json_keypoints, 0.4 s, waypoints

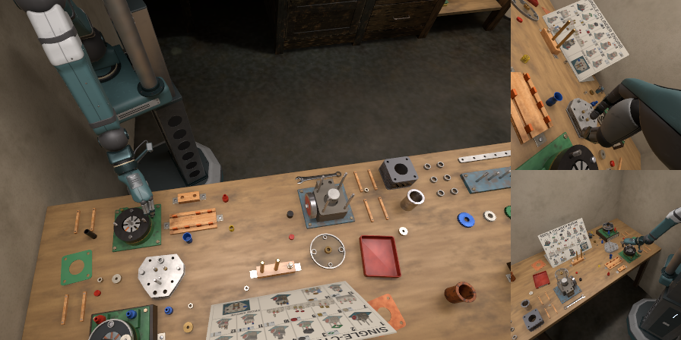R 118 532 143, 15 24 -96, -4 97 24, 8, tips 15 30 124, 16 63 125, 6 43 74. Base. Camera 17 1004 1014, -24 -43 -87, -86 51 -1
{"arm": {"points": [100.4, 503.5, 258.3, 118.9, 518.7, 139.8, 117.8, 546.2, 146.6], "thumb": [15.3, 30.1, 124.4], "index": [15.5, 63.3, 125.4], "middle": [6.4, 43.5, 74.2]}, "base": [0.0, 0.0, 0.000]}

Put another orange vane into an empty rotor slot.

{"arm": {"points": [56.9, 525.0, 257.5, 30.1, 539.3, 140.5, 37.3, 566.3, 145.6], "thumb": [15.4, 29.9, 125.1], "index": [15.5, 63.5, 125.4], "middle": [6.3, 43.9, 73.7]}}
